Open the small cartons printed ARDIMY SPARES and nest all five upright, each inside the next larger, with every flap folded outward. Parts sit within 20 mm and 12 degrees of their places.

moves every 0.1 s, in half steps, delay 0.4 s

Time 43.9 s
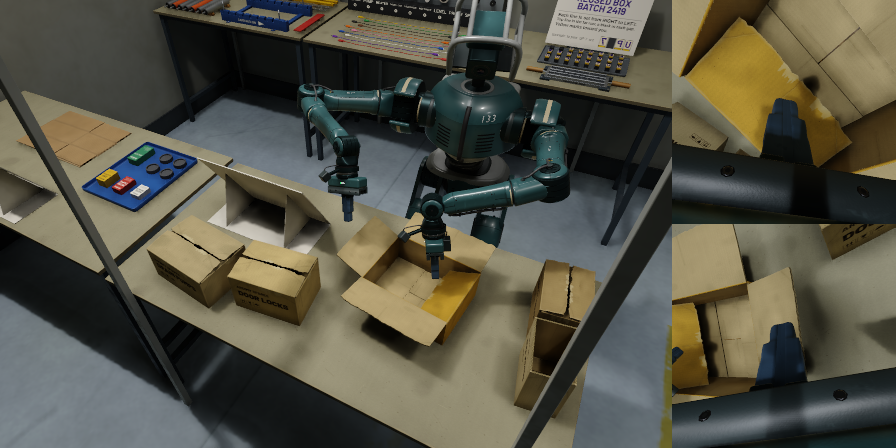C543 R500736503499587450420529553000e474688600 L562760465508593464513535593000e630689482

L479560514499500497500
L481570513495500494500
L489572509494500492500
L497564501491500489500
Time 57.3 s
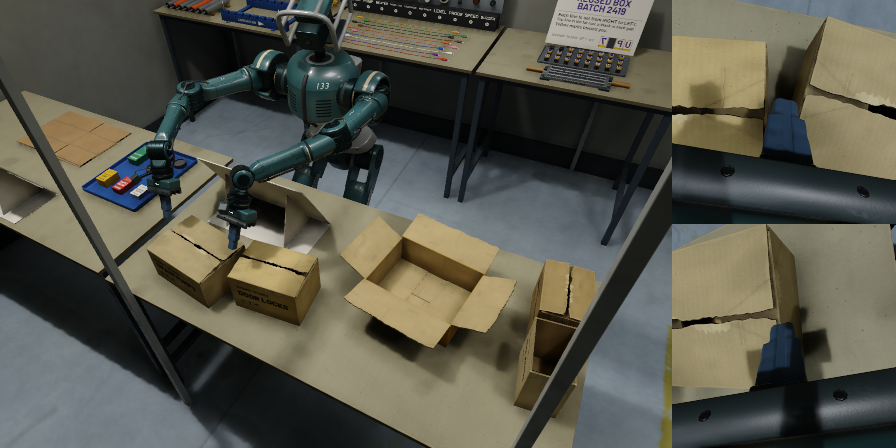C543 R352750530496590456417521551000e365695628 L415747489477588457415504553000e494691546

L503536499
L517522493
L529508488
L534500486
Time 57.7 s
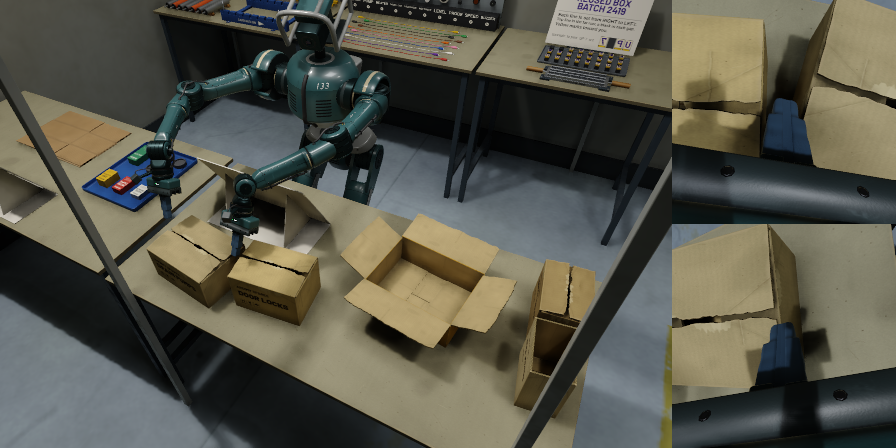C543 R352750530496590456416521550000e365695628 L415757490477588458415504553000e494695545

L534500486
L529500488
R499502502 L519500491502502501500
R493512510 L501502496505506504500
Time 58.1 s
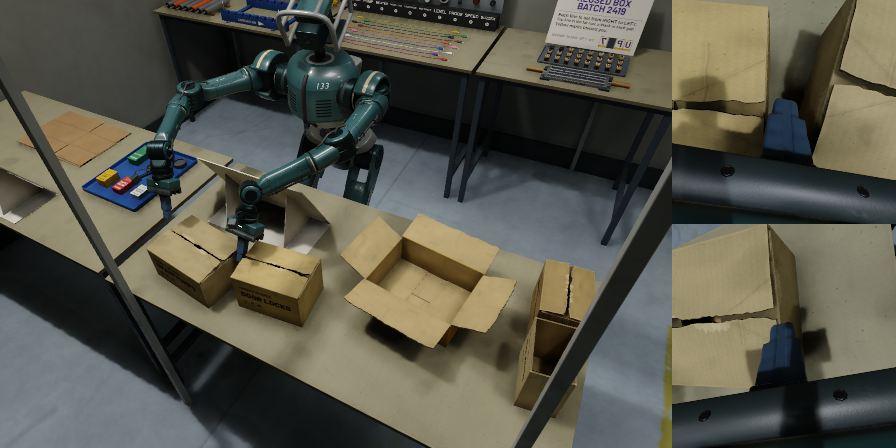C543 R352750530496590456416521550000e365695628 L419761488477588457415504553000e497697544

R488524517499502502500 L484506503510510509500
R491536514 L468508507514516515500
R498542506 L464510507517518518500
R504540499 L465508506515518517500
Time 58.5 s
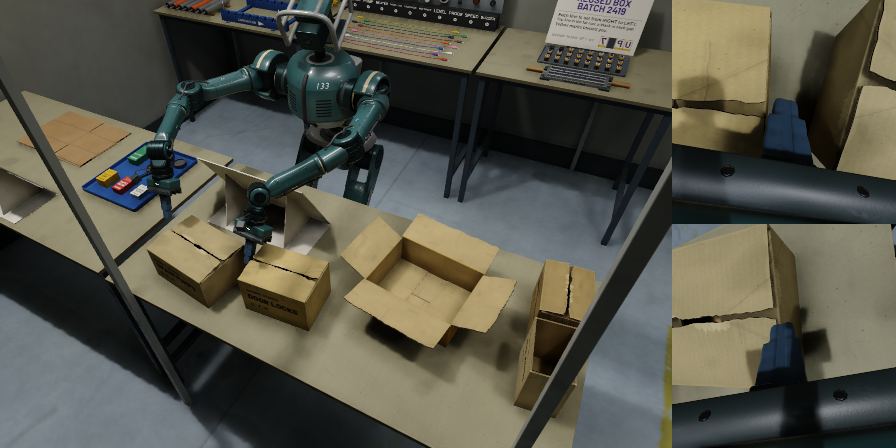C543 R352751531496590456416521550000e365695628 L424761486476588459416502554000e503696542

R507536498 L469506505512516516500
R503520497 L482504505507508511500
hold
hold
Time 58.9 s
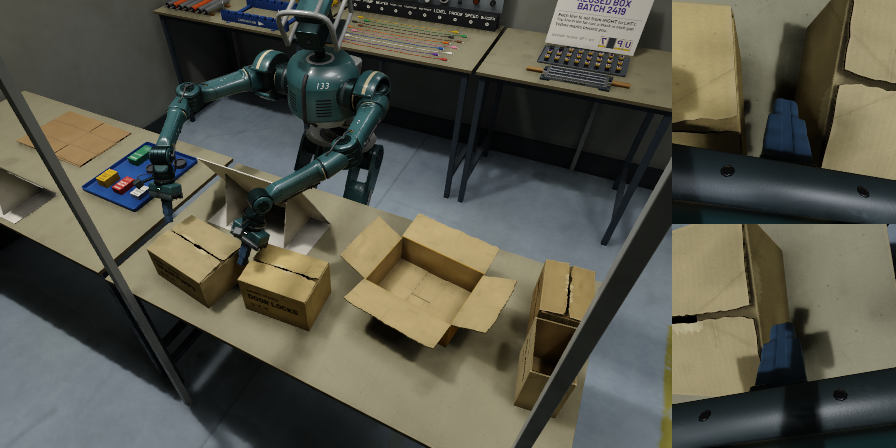C543 R351759533495590456416520551000e364698631 L418763487462588472423487563000e502701542

hold
R506502495 L494504505500502500500
R511504493499500497500 L489506509
R513504492 L488506511
R514502490500500500500 L488504511
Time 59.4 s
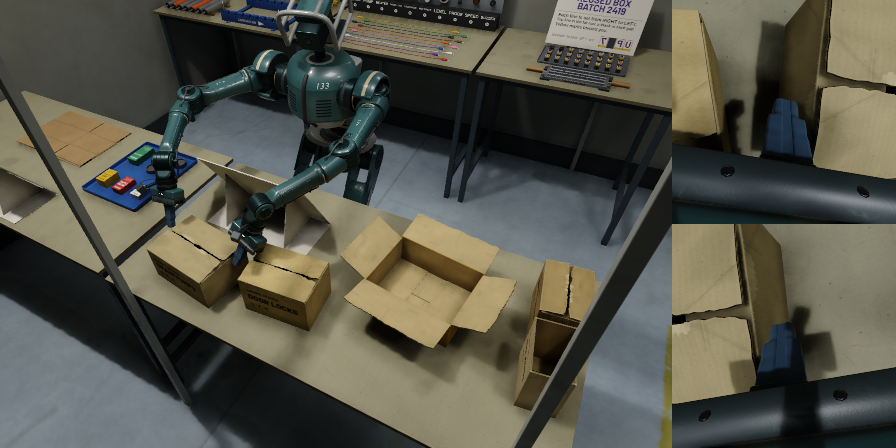C543 R351762533495590456416521551000e364700630 L415763488455587478428479566000e500705543

R516500488 L486502512
R514500490 L486500510
R511500493 L489500509
R511500493 L489500507500502500500
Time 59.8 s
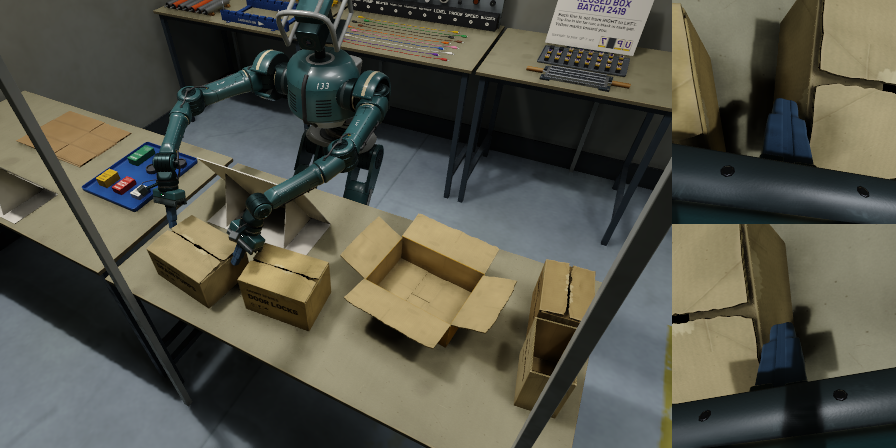C543 R353763532496590456417522551000e365701629 L413764489455587479428479567000e499706544

hold
hold
R513478493 L488478511
R519452493 L487452515
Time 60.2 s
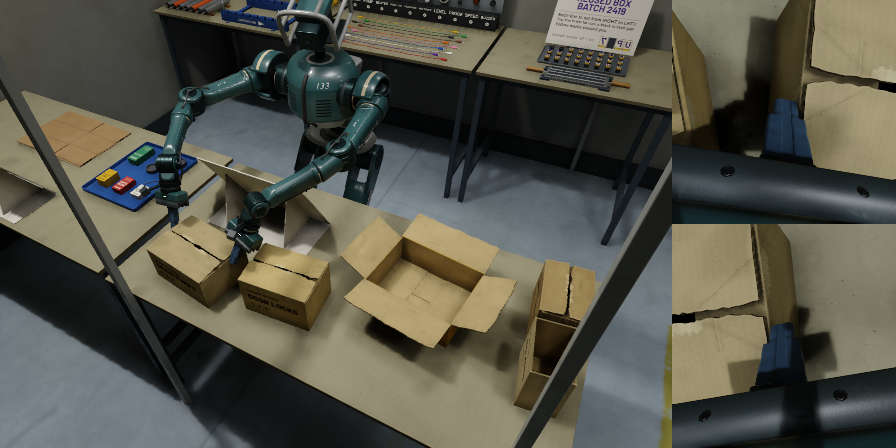C543 R355763530495590456417521552000e366701627 L411765491456587478428480566000e497705544

R530424499 L494422525
R541404504 L501404536
R547390511 L508392540
R550384516497496497500 L511386543
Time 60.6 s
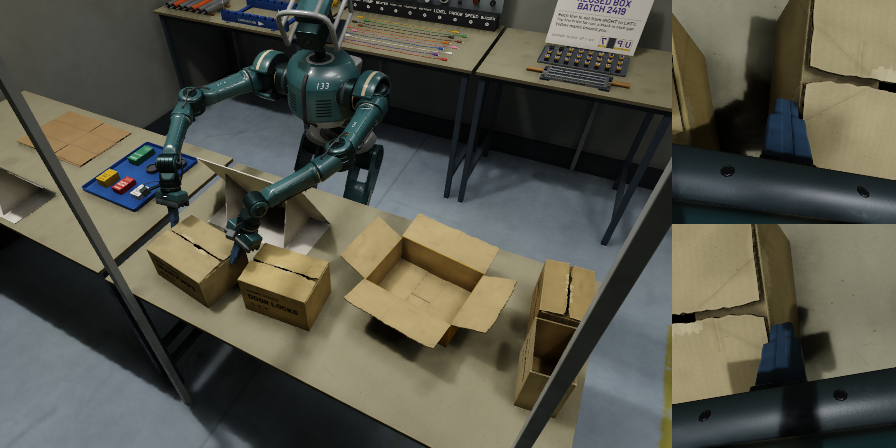C543 R355762530495590457417520552000e366700627 L411763490457587478428481566000e497704544

R551384518e498438525 L513384546
R551382518 L515382547
R550380520 L515382547
R550384520 L515384545e524442510
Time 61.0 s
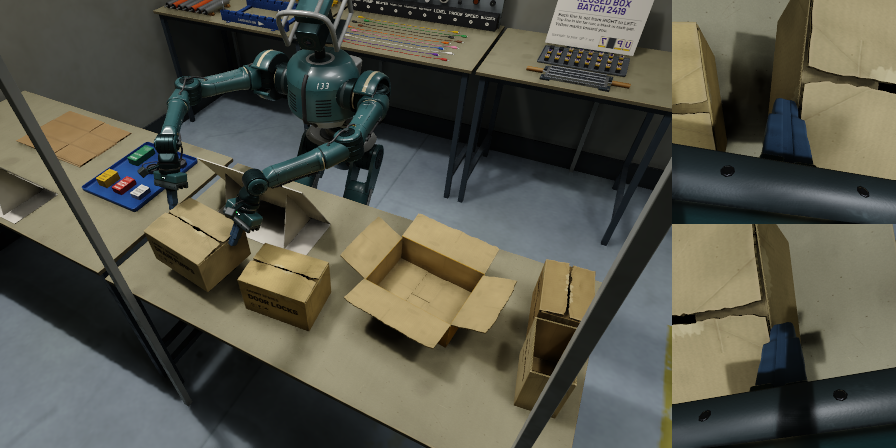C543 R359743533494590457417519553000e364690631 L414744494457587476427482566000e505693541

R552384521497496497500 L515384545e523442514
R557388526497498497500 L520388548503506503500e524444516
R577406541497502497500 L534406557503512503500e541460511
R594430559497508497500 L547430565503518503500
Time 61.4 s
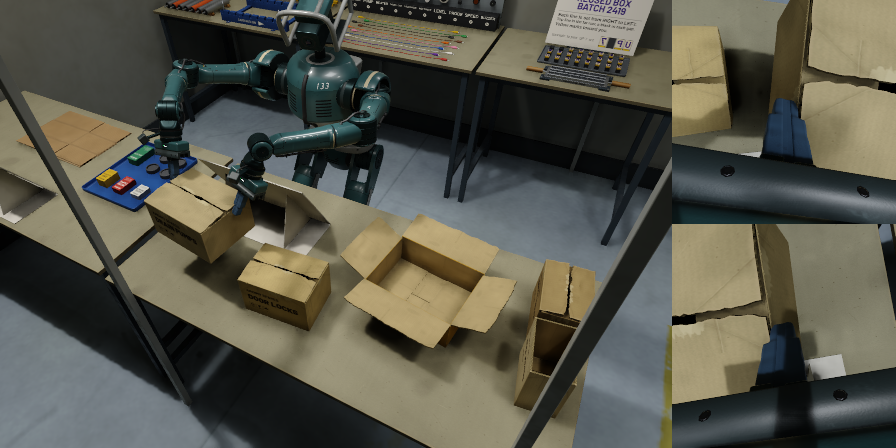C543 R366718539493590457417519553000e364677636 L421719500457587476427482566000e514680541

R606464569495512496500 L552464567503522503500
R606494569495512496500 L549494564503522503500
R587506555497510497500 L535506555503520503500
R568506536497506497500 L522506545503516503500
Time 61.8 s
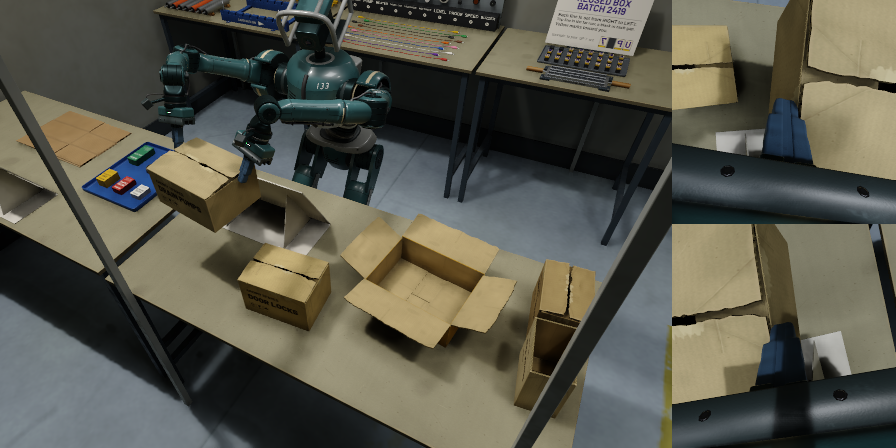C543 R375695547492590458419519555000e366666641 L429696508457587477428482567000e522668544

R543504516495502496500 L504502533
L491500522
hold
L486500517505506504500
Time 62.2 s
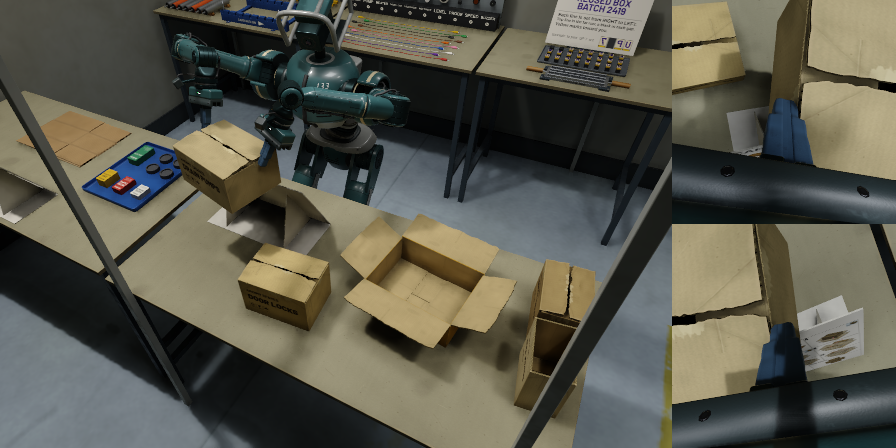C543 R394691563487590459425519564000e366661649 L443693518454587482437482575000e537669544

hold
hold
hold
B500501500
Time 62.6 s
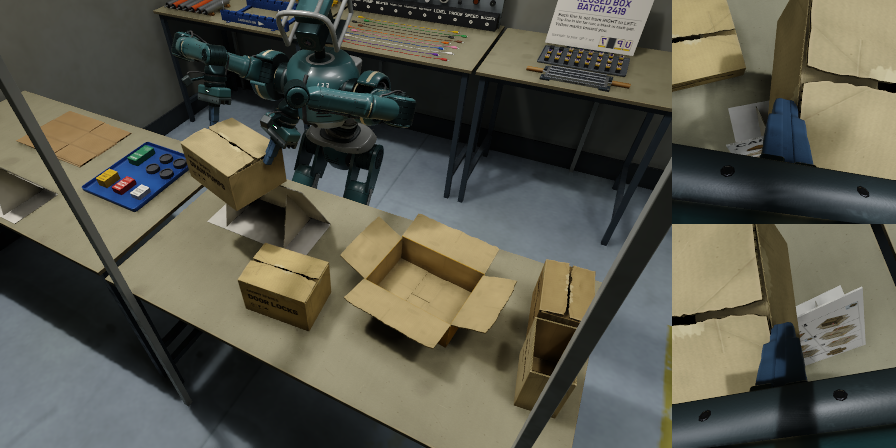C543 R397692566486590459427519566000e366660650 L445693520454587483438482577000e540669544

B500502500
B500504501
B500505501
B500507501
B500508502
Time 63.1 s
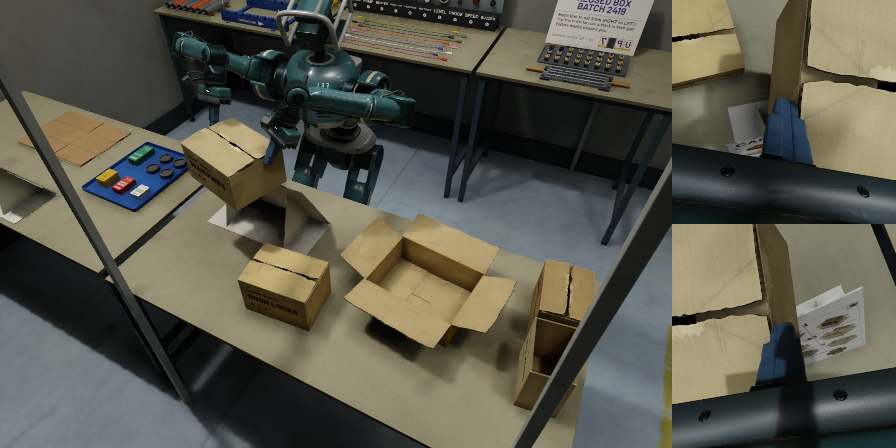C543 R398692566486590459427519566000e366660650 L445693520454587484439482577000e540670544

B500509502
B500509502
B500509502
B501510502
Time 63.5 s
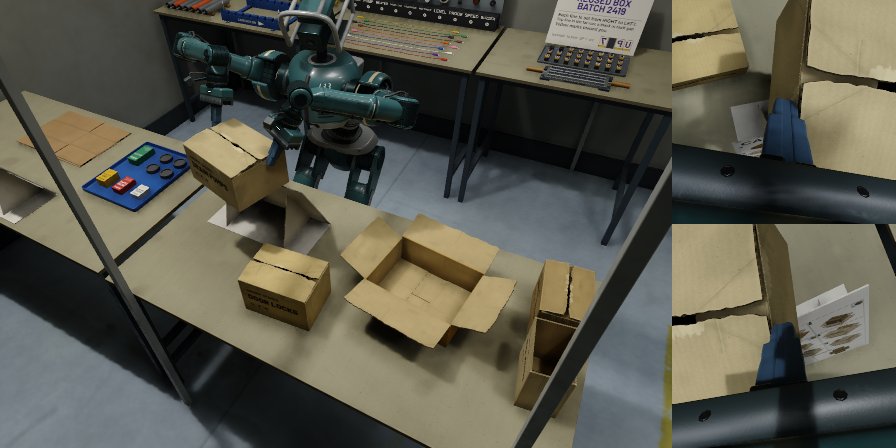C543 R400692565486590459427519566000e368660648 L447693519454587484439482577000e542670543

B501510501
B500510501
B500509502
B500508502
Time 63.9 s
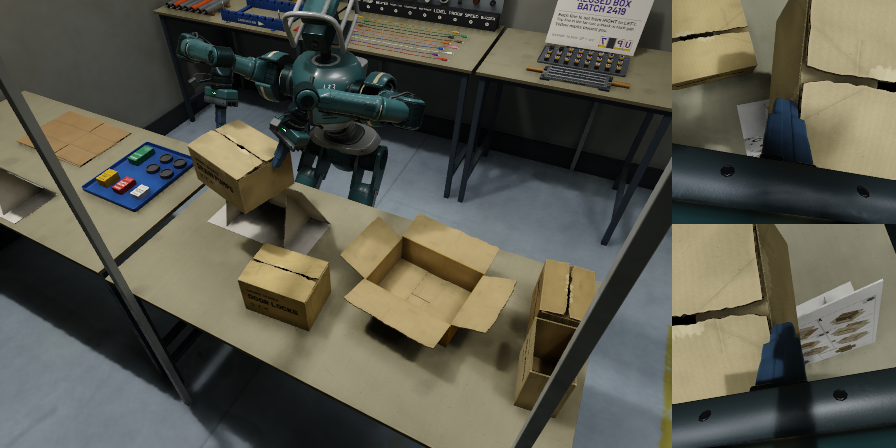C543 R404692562486590459427519565000e372660645 L452693516454587484438482576000e546670541

B500507501
R513498492 B500506501
B500505501
B500503501
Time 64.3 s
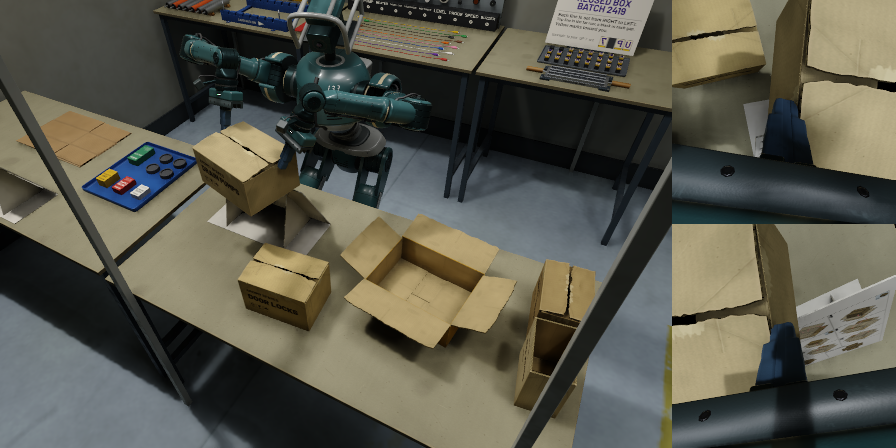C543 R408692560486590459426519565000e375660643 L456693514454587484438482576000e551670539

hold
B500501500
B500502500
B500503501
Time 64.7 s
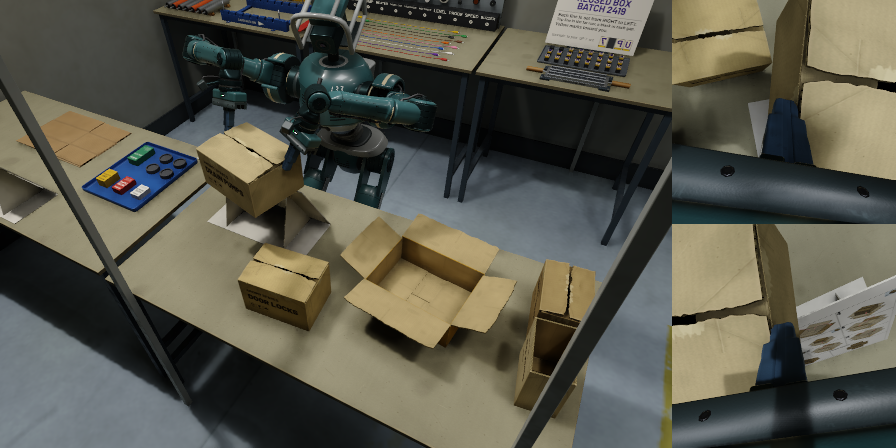C543 R411692558487590459426519565000e378660641 L459693512454587484438481576000e553670538

B500504501
B500506501
B500507501
B500508501
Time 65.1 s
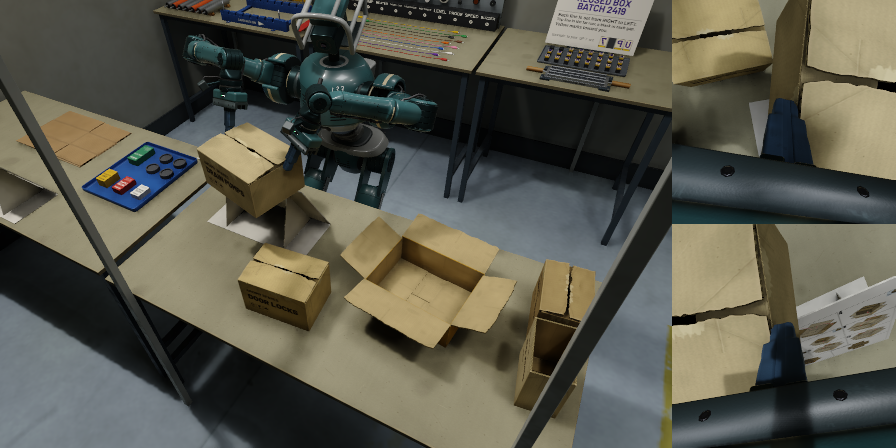C543 R411692558487590459426519565000e378660640 L460693512454587484438482576000e554670537

B500509502
B501509502
B501510502
B500510502
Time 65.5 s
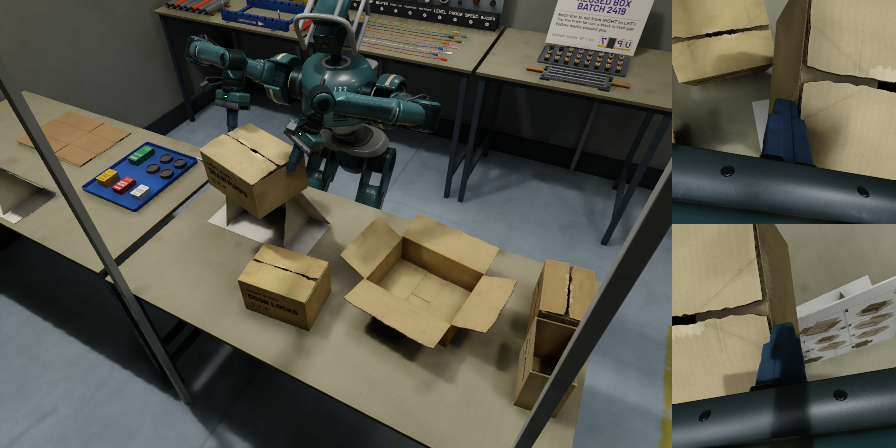C543 R414692556487590459426519564000e380660639 L462693511454587483437481576000e557670537

B500510502
B500510502
B500509501
B500508501
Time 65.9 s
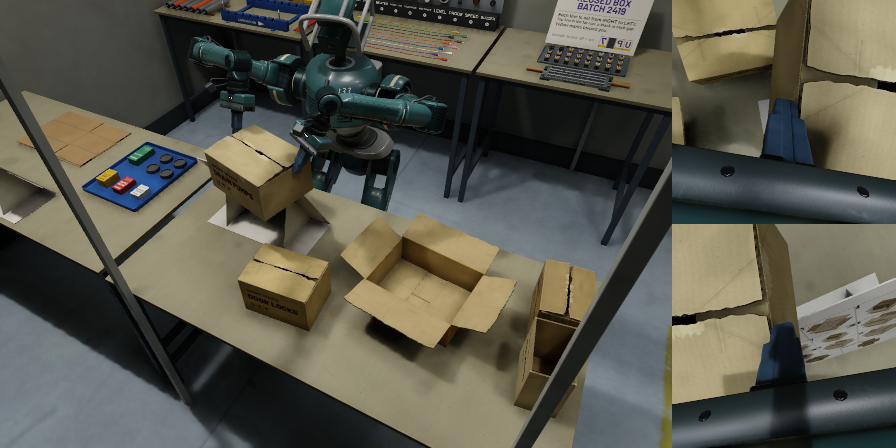C543 R418692553487590459425519564000e384660636 L466693508454587483437481575000e561670535

B500508502
B500507502
B500505501
B500504500
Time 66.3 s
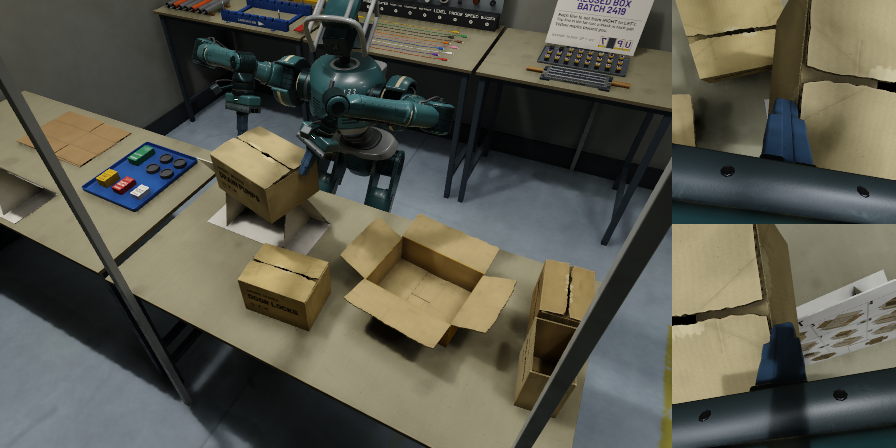C543 R422692551487590458425519564000e388660633 L471693506454587483436481575000e565670533

hold
B500501500
B500501501
B500502501
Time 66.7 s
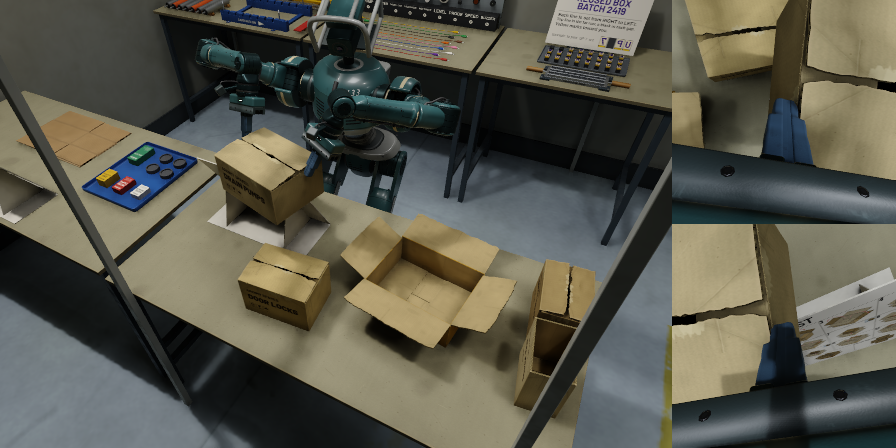C543 R425692549487590458425519563000e391660631 L474693505454587483436481575000e568670532

B500504501
B500505501
B500506501
B501507501
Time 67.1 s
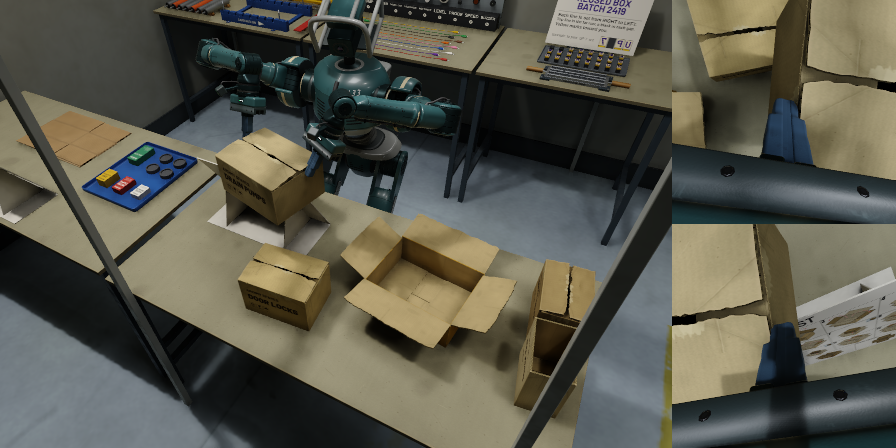C543 R426692549487590458425519563000e391660631 L475693504455587483436481575000e569670532

B501508501
B500509502
B500510502
B500510502
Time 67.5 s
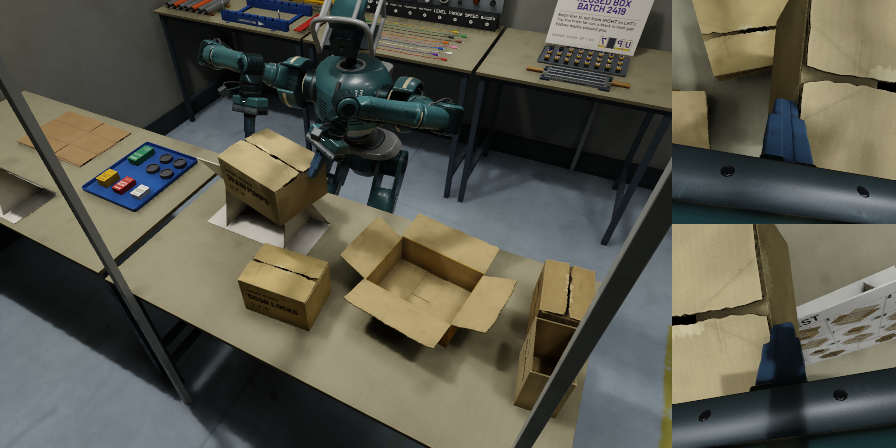C543 R428692548488590458425519563000e393660630 L477693503455587483436481574000e571670531

B500510502
B500510502
B500510501
B500509501
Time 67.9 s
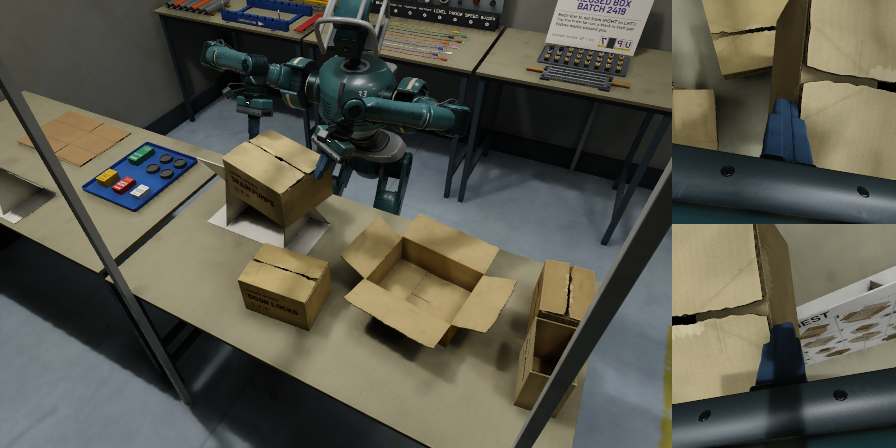C543 R432692545488590458424519563000e397660627 L481693501455587482435481574000e575670529

B500508502
B500507502
B500506501
B500505501
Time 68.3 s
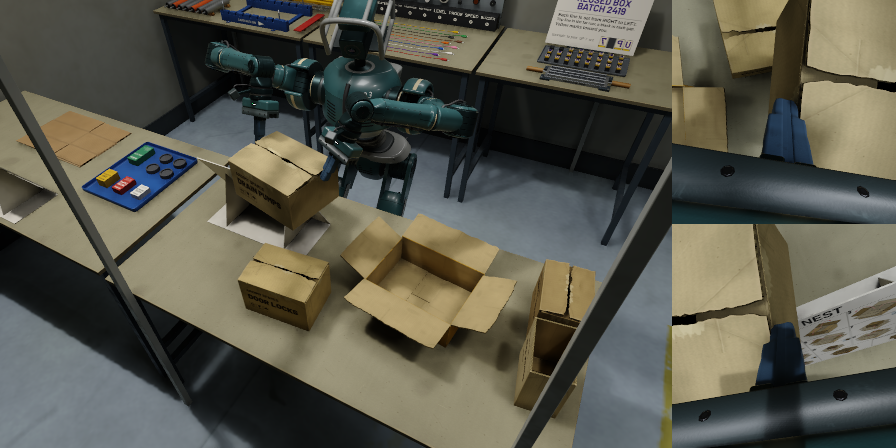C543 R436692543488590458424519562000e401660624 L486693499455587482435481574000e580670527

B500504501
hold
hold
B500501500
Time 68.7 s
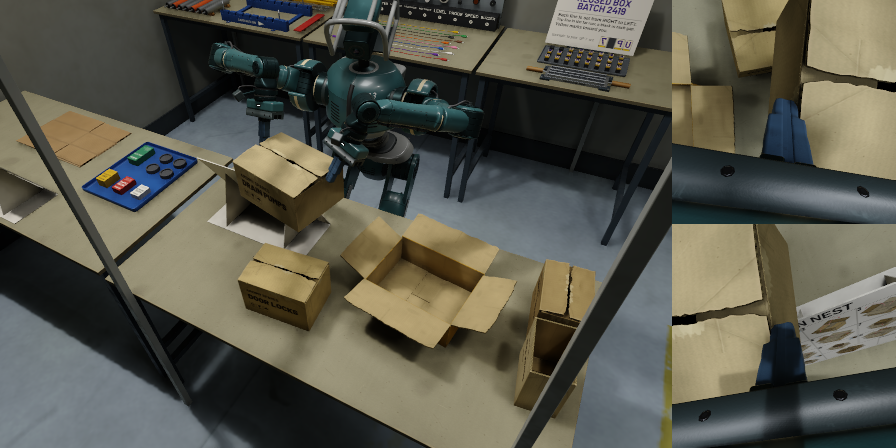C543 R440692541488590458424519562000e403660622 L490693497455587482435481573000e583670526

B501503500
B501504501
B500505501
B500507501
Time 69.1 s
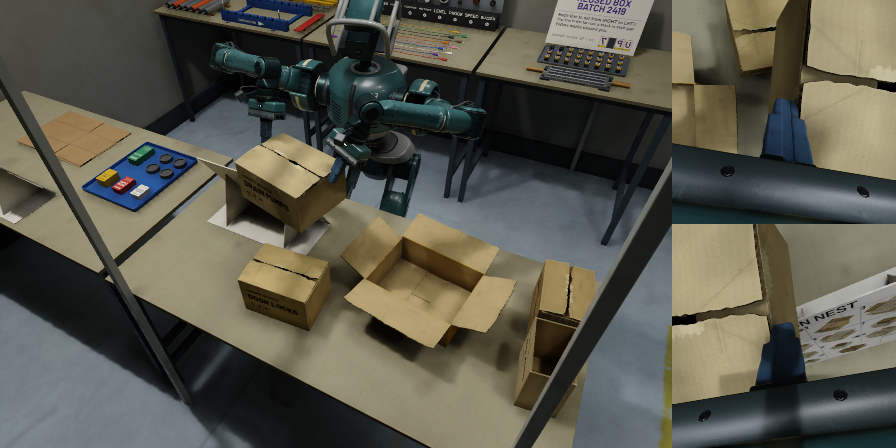C543 R441692540488590458424519562000e404660622 L491693497455587482435481573000e584670526

B500508501
B500509502
B500509502
B500509502
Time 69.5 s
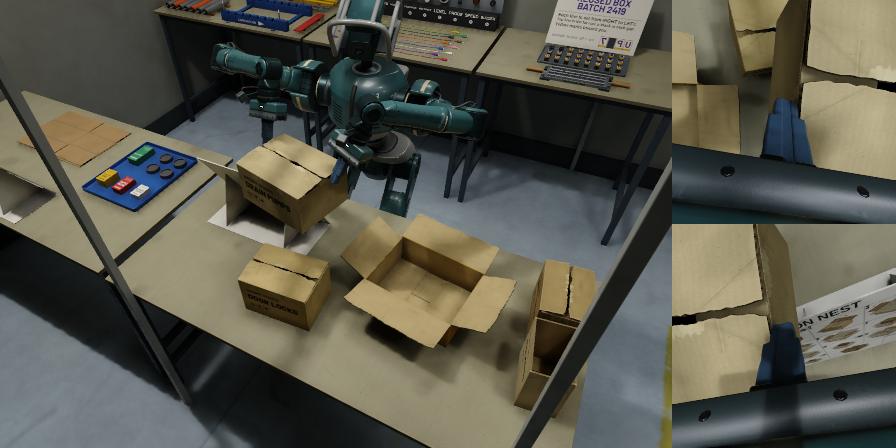C543 R442692539488590458423519562000e406660621 L492694496455587482434481573000e586670525

B500510502
B500510502
B500510502
B500510502
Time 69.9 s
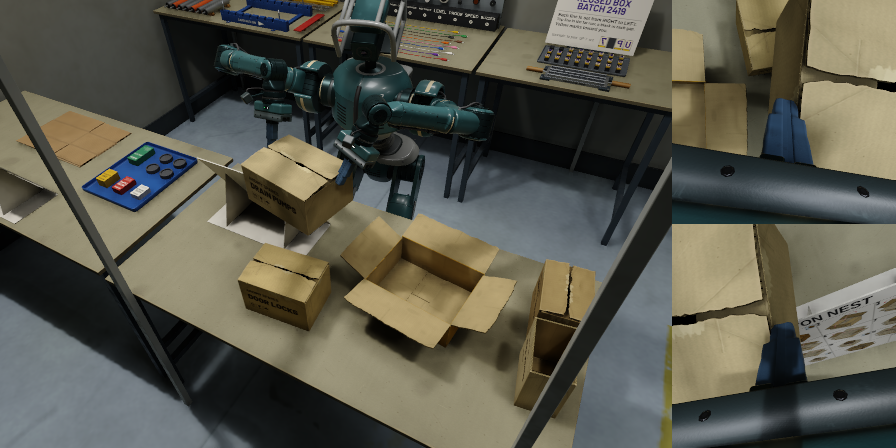C543 R446692537488590458423519561000e409660618 L496693494455587482434481573000e590670524

B500509501
B501508501
B501507501
B500506501
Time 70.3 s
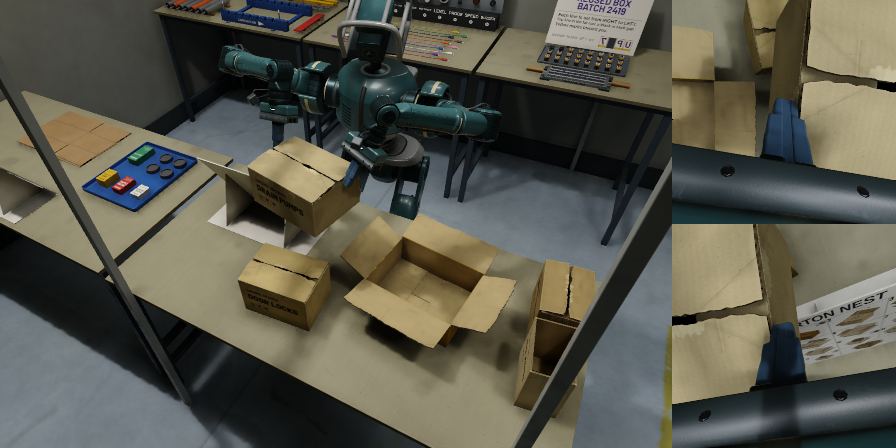C543 R451692535489590458423519561000e413660616 L501693492455587481434481572000e594670522

B500504501
B500503501
hold
hold
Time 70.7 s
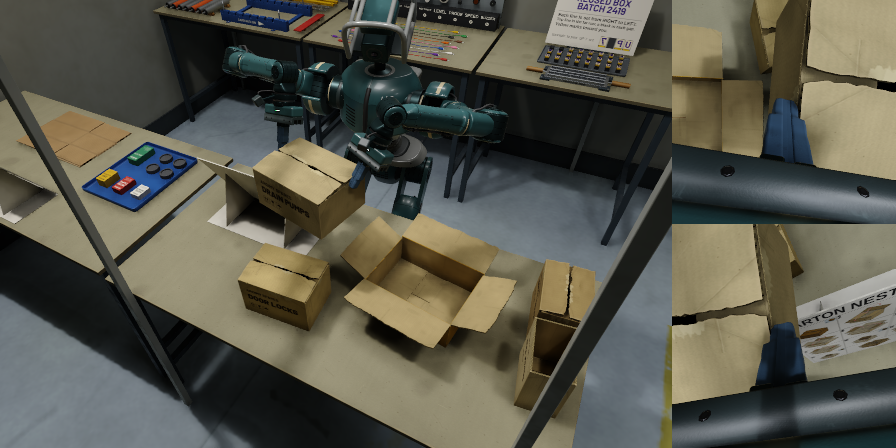C543 R454692532489590458423519560000e417660613 L505693490455587481433481572000e598670520

B500501500
B500503501
B500505501
B500507501
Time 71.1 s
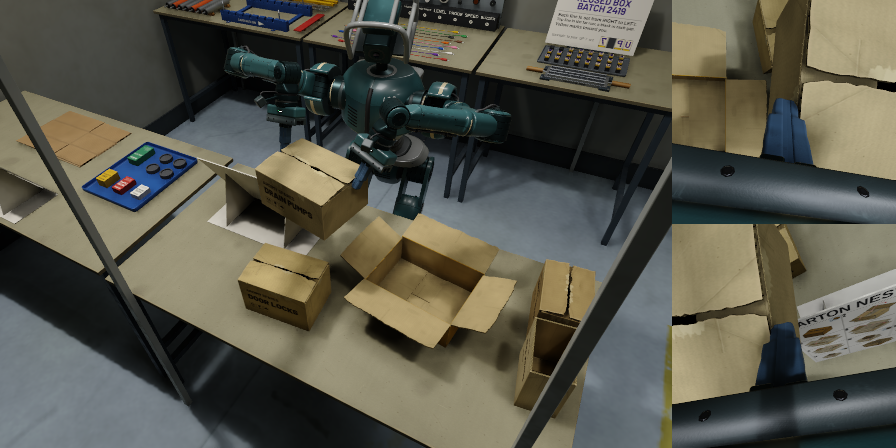C543 R456692532489590458422519560000e418660613 L507693489455587481433481572000e599670520

B500508501
B500508502
B500509502
B500509502
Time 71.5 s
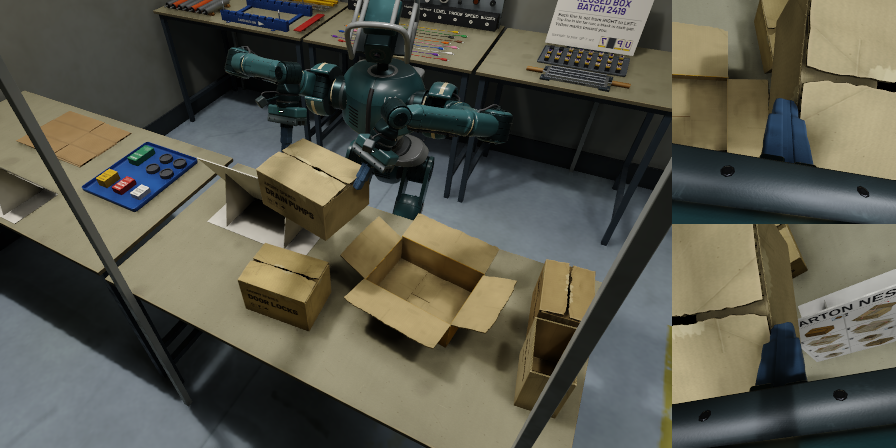C543 R457692531489590458422519560000e419660612 L508693489455587481433481572000e601670520

B500510501
B500510502
B500510502
B501509502
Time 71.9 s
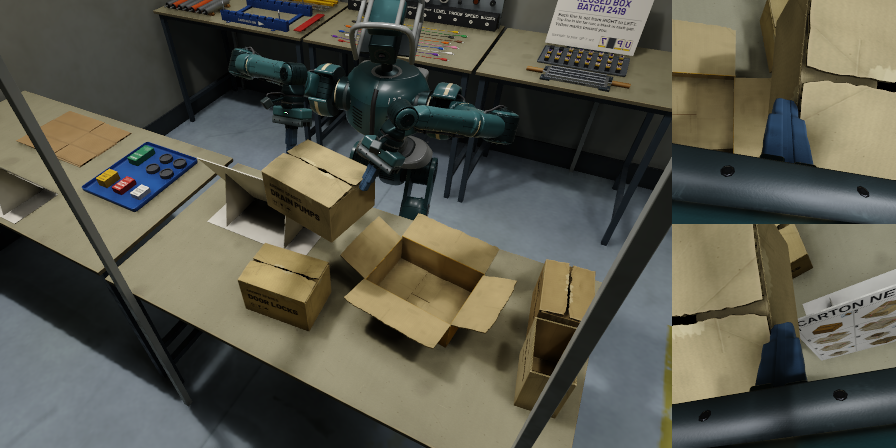C543 R461692529489590458422519560000e422660610 L512693487455587481433482572000e604670518

B501508501
B500507501
B500506501
B500505501
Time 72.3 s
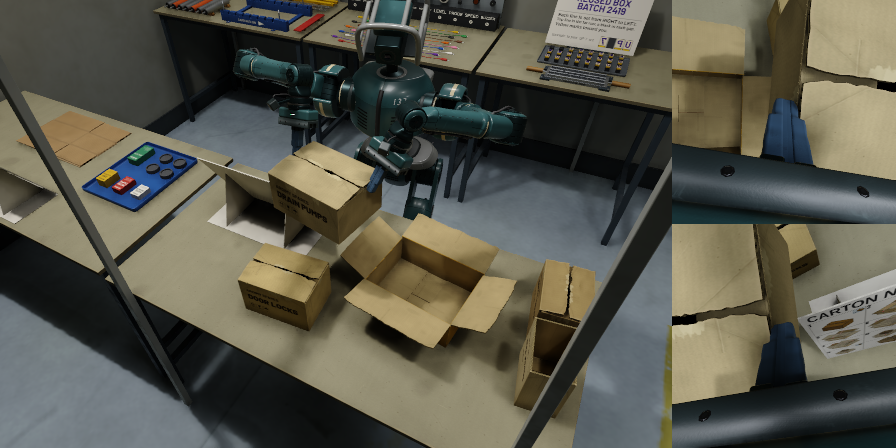C543 R465692527490590458422519559000e426660607 L517693485456587480432481571000e609670517

B500503501
hold
B500501500
B500502500
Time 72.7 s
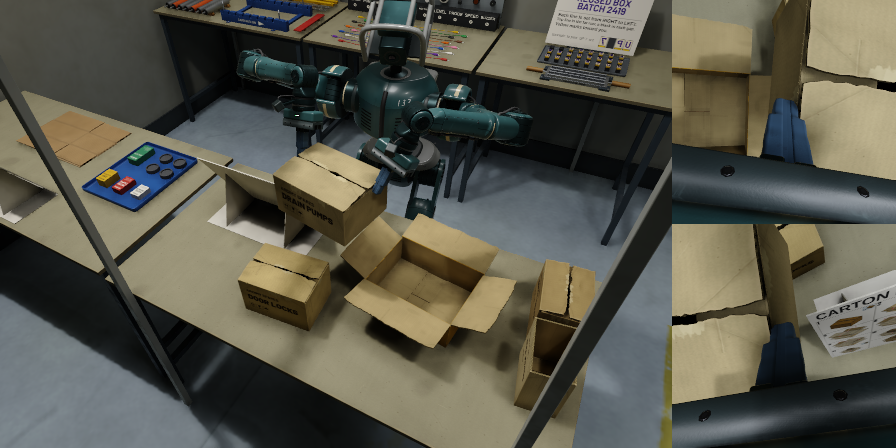C543 R469692525490590458421519559000e429660605 L520693483456587480432481571000e612670516

B500503501
B500505501
B500507501
B500508501
